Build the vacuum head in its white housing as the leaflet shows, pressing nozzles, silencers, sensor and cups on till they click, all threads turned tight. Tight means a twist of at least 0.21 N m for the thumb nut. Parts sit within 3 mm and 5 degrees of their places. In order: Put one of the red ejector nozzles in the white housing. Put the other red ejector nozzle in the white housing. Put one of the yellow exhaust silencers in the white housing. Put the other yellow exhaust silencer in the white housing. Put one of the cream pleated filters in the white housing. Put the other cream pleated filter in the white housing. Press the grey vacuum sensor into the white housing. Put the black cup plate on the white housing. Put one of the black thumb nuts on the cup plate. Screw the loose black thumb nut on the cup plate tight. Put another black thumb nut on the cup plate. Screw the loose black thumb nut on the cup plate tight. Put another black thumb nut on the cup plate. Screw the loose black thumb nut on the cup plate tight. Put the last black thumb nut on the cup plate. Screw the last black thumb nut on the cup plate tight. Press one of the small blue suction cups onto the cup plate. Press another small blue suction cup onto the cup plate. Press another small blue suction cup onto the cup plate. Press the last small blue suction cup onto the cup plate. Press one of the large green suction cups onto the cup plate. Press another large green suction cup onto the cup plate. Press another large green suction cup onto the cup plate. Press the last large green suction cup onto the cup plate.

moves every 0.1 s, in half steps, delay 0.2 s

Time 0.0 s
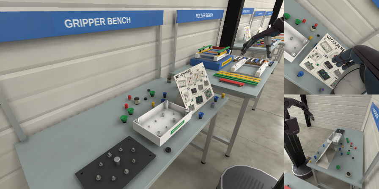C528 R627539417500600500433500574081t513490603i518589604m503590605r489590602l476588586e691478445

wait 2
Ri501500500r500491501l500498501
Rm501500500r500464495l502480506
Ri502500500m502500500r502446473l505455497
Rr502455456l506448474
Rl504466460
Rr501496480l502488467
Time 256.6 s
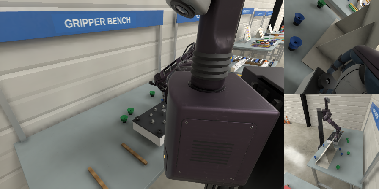C528 R540625469500600500572500569017t512519604i516560605m506538553r491536547l482535542e567537425

R498458499500474500500t500498500i497501500m500499506r500498506l501498504
R498462499500474500500m500500505r500500504l501498505
R498470499500480500500i499499500r500500503
R498482499500488500500r500500502l500500503
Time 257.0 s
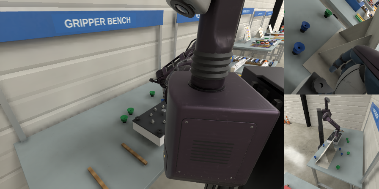C528 R540618469500600500561500580027t513512604i513566605m506536559r492534551l482533546e570532423

hold
hold
Rr500500501
Rm500500501
Ri500501500
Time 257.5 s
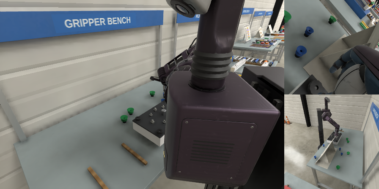C528 R540615469500600500554500584026t513512604i513565605m506536562r492534555l482533550e573529421

Rt499495501i501507501m499501510
Rt499487502i504515501m498510528
Rt500480500i506520499m499534540
Rt500482498i505516498m500550532
Ri504510498m501541516
Rm502526502
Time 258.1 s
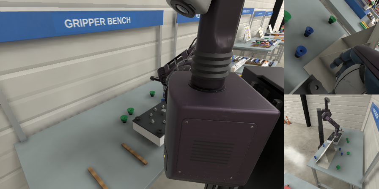C528 R540615469500600500554500584049t512500606i516579606m504545590r492534555l482533550e573529421

hold
hold
R478510509500504500500t500511501i500488501m500488500
R456522525500506500500
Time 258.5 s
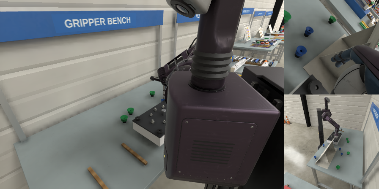C528 R540615469500600500554500584081t512490603i520590604m505588605r492534555l482533550e573529421

R440532551500508500500t500515501i500487500m500488500
R441538573501510498500t500503500i501500500m500499500
R460540588501512498500t501512501i500495501m500494500r500500499l500500499
R485544592502512501500t500505500i500497500m500498500r500500501l501500500
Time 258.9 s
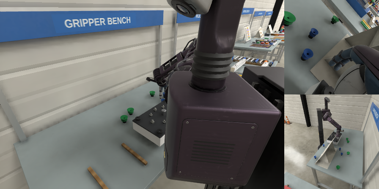C528 R533619475500600500557500582064t512501605i520577605m505577605r492534555l482533550e565534426

R521550587502514501500t501516499i499490500m500492499r500500499l500500499
R545554572502514501500t500498499i500499499m500498500r500500501l500500501
R553548554503512499500t500505500i500497500m500495500l500501500
R548536538t499493500i500502500m500501501l500500501
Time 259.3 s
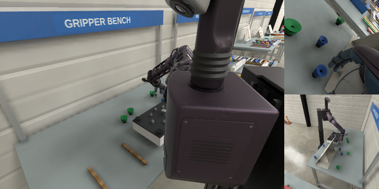C528 R529629493500600499565501576050t513510605i520572606m505573605r492534555l482533549e549545432

R530518519503504499500i500501500m500501500
hold
Rt500497500
hold
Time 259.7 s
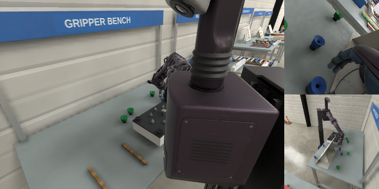C528 R538637502500600500569500572049t512509605i520571605m505571605r492534555l482533550e541552433

hold
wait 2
R501498496
hold
hold
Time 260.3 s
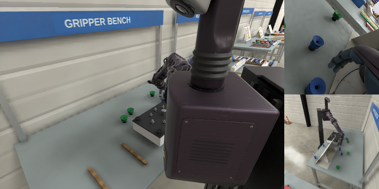C528 R538637502500600500570500572053t512506605i520572605m506572605r492534555l482533550e541553433

hold
R498518495t500505500i500495500m500495500
R496540494
R498548495i500495500m500495500
R498542495502500501500t500504500i500495500m500495500
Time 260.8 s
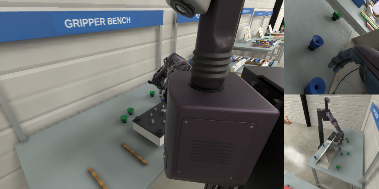C528 R539638502500600500570500572052t512507605i520571605m505571605r492534555l482533550e540553433

R499528496t500504500i500495500m500495500
R499514496t500504500i500495500m500495500
Rt500504500i500495500m500495500
Rt500504500i500495500m500495500
